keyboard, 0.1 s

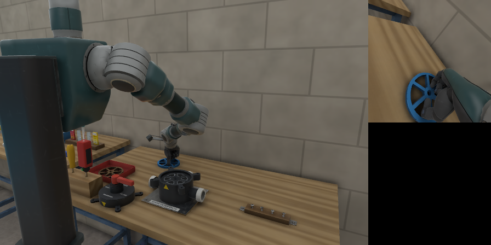R -87 536 1251, -1 100 -1, 2 1 100, 17, tips 17 23 107, 17 67 108, 6 44 74, -10 41 66, -22 39 60. Base. Camera 538, 0 24 97, 100 1 0

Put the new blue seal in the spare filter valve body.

> x16 thumb 0 3 -1 index 1 -3 -2 middle 0 0 -3 ring 0 0 -3 little 1 0 -2
